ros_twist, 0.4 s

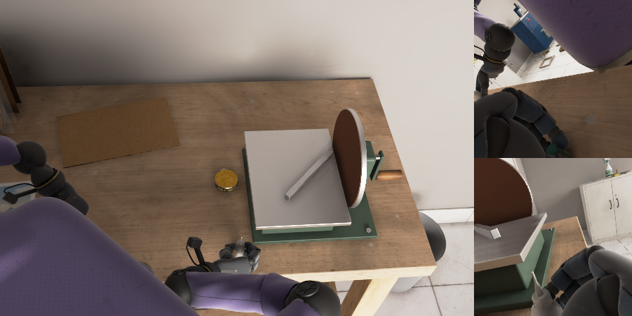R 478 -16 27, 71 42 -57, 51 -86 0, 17, tips 17 20 106, 26 52 107, 7 52 107. L 267 298 22, 1 -5 -100, -11 99 -5, 3, tips 17 -30 105, 26 -49 106, 7 -49 106. Camera -9 -339 1104, 50 36 -79, 64 -76 5

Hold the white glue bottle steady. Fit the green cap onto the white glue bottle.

right_twist: {linear: {x: 0.000, y: 0.000, z: 0.000}, angular: {x: 0.00, y: 0.00, z: 0.00}}
right_gripper: {position: 0.001}
right_thumb: {thumb_x: 0.000, thumb_y: 0.015, thumb_z: -0.004}
right_index: {index_x: 0.000, index_y: -0.010, index_z: -0.005}
right_middle: {middle_x: 0.000, middle_y: -0.004, middle_z: -0.002}
left_twist: {linear: {x: 0.000, y: 0.000, z: 0.000}, angular: {x: 0.00, y: 0.00, z: 0.00}}
left_gripper: {position: 0.000}
left_thumb: {thumb_x: 0.000, thumb_y: 0.000, thumb_z: 0.000}
left_index: {index_x: 0.000, index_y: 0.000, index_z: 0.000}
left_middle: {middle_x: 0.000, middle_y: 0.000, middle_z: 0.000}
